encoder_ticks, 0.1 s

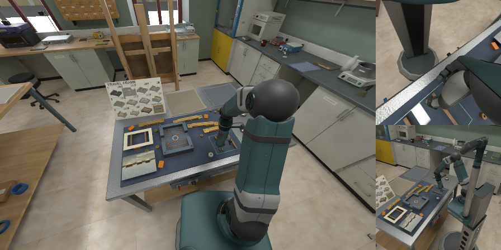R joints 2 27 116 57 -123, 417 -51 117, 2 -51 -86, -58 69 -42, 30, tips 15 16 124, 15 77 125, 6 44 74. Torso joints 690. Base. Head 1 49. Camera 18 174 779, 65 1 -76, 2 -100 0
2075,2352,3367,2693,649,30,15,16,124,15,77,125,6,44,74,690,0,0,2048,2061,2608

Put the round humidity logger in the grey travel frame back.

2032,2390,3331,2761,493,29,15,16,124,15,77,125,6,44,75,690,0,0,2048,2061,2608
